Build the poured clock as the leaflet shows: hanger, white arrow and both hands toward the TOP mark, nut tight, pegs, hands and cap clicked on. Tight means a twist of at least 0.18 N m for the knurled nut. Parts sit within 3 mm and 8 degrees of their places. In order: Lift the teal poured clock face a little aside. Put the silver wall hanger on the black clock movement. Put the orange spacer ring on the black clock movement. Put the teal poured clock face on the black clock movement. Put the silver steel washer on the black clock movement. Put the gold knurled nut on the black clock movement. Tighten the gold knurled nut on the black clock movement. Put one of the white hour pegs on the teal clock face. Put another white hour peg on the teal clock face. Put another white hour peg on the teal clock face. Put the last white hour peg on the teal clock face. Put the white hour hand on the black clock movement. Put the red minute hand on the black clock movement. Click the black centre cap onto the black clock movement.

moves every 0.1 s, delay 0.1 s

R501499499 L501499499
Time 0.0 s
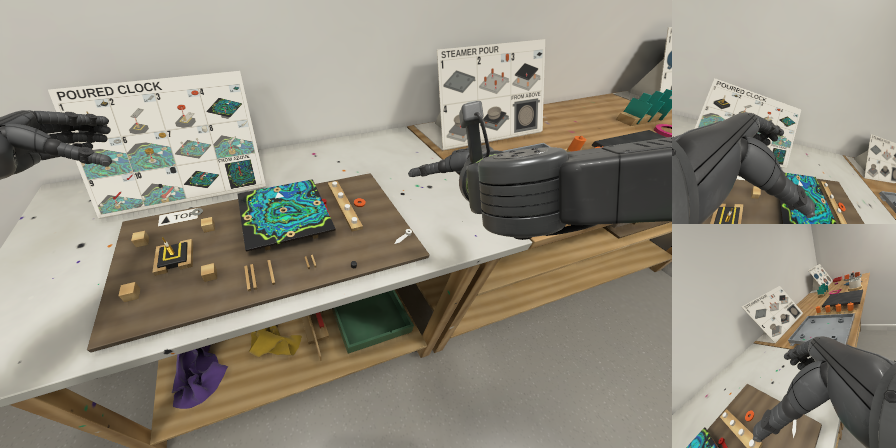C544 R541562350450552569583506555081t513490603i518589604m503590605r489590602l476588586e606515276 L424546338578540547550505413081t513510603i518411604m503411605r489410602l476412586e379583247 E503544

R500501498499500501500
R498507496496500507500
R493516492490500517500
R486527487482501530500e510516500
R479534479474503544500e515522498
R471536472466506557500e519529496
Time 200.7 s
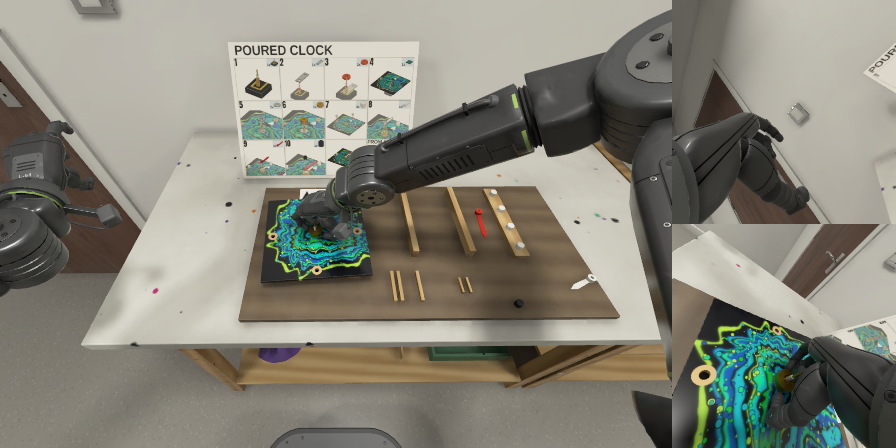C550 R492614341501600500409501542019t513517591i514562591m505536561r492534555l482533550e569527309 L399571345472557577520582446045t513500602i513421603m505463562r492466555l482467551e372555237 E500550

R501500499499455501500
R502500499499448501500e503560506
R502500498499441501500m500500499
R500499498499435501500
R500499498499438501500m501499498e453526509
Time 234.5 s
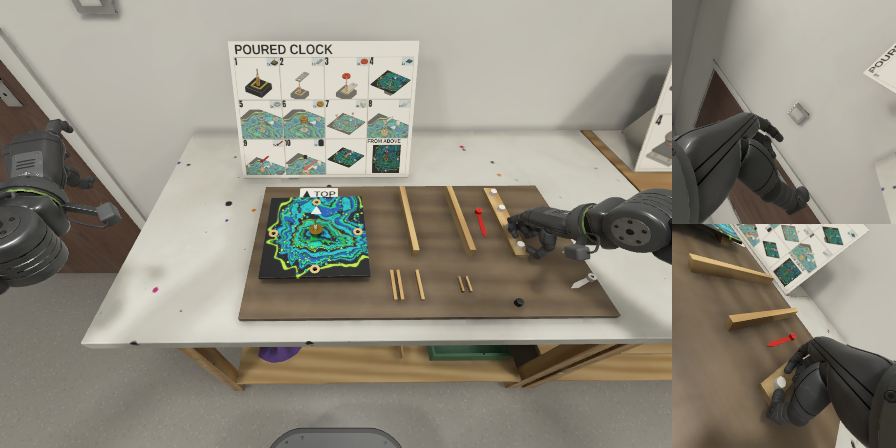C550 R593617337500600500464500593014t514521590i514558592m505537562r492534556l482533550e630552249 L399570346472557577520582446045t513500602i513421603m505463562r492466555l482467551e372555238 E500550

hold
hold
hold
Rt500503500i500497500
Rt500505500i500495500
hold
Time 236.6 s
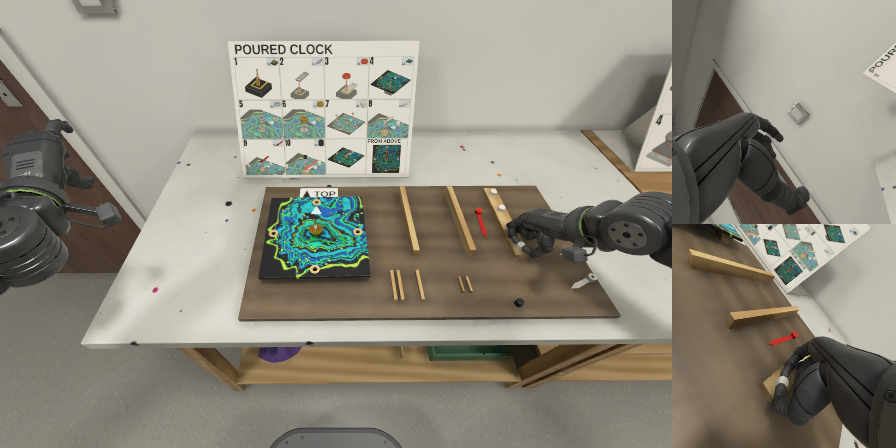C550 R593618337500600500464500593003t515528590i516549592m505537556r492534551l483533546e630552250 L399570345472557577520582446045t513500602i513421603m505463562r492466555l482467551e372555238 E500550

Rm500500498r500500498l500500498
R500496499m500500498r500500498
R500491499m500501498l500501499
R499482499
R497473498t501506497i500492495r499501499
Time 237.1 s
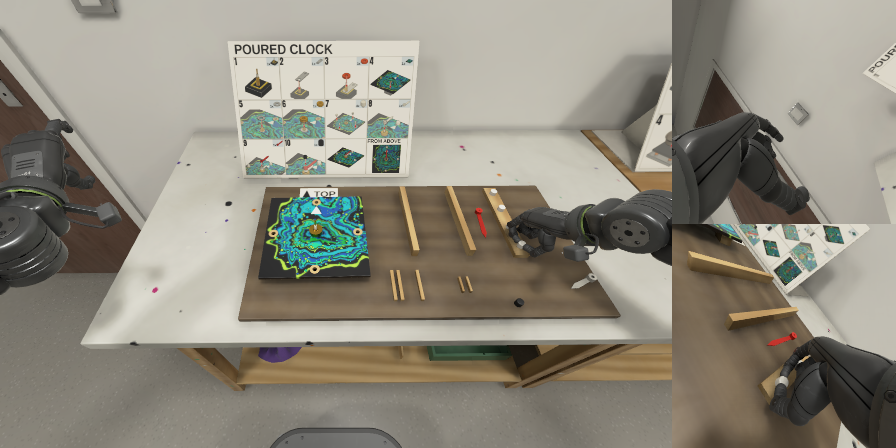C550 R593617337500600500464500593003t515527590i516549592m505537553r492534548l482533544e630552249 L399570345472557577520582446045t513500602i513421603m505463562r492466555l482467551e372555238 E500550

R482472496t501503499i500495497l500501499
R461479494m500500501l500501500
R443488491i501496498r500501500
R432494489i501495497
R428496488t501505498i501494497r500501500
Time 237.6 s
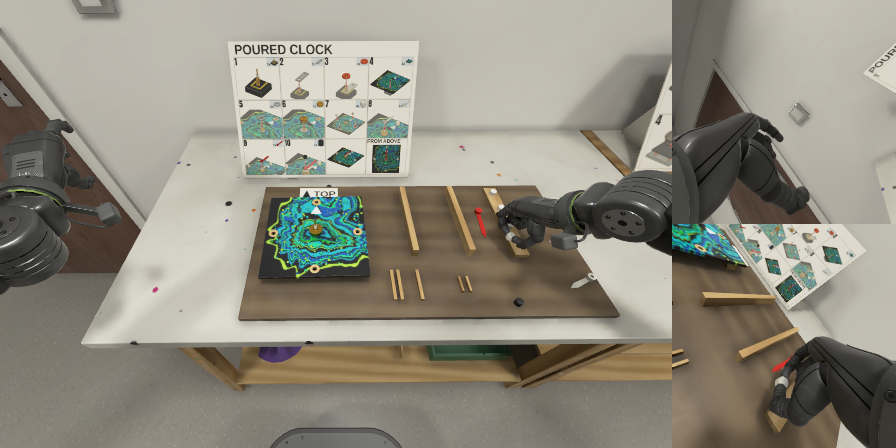C550 R580608335500600500465500594004t515527590i516548592m505538554r491535548l482535543e630550251 L399570346472557577520582446045t513500602i513421603m505463562r492466555l482467551e372555238 E500550

R427497488t501506497i501493496m500500499r500501499
R427497488500500501500t500507497l500500499
R427498488t500508497i501492495e475486557
R426498487
R426498487
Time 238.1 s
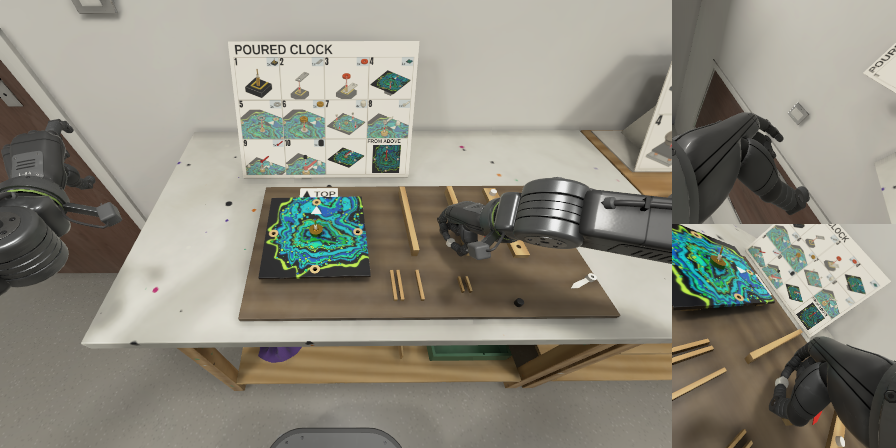C550 R551608330501600500465500594004t515527590i515548592m505538553r492536547l482535543e624546269 L399570346472557577520582446045t513500602i513421603m505463562r492466555l482467551e372555238 E500550

R427498487
R427497488500500501500e445494561
R427497488e440495557
R427497488e435496552
R427498487e427491546
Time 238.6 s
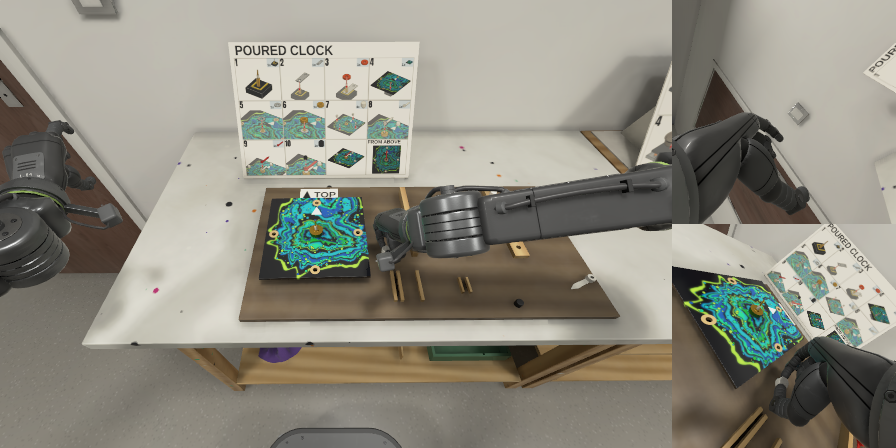C550 R521607326501600500465500594004t515527590i515548592m505538553r492536547l482535543e604543295 L399570345472557577520582446045t513500602i513421603m505463562r492466555l482467551e372555238 E500550

R427498487e420478539
R437501488e425477528
R452507490e442490519
R470510493e464501511
Re481503505
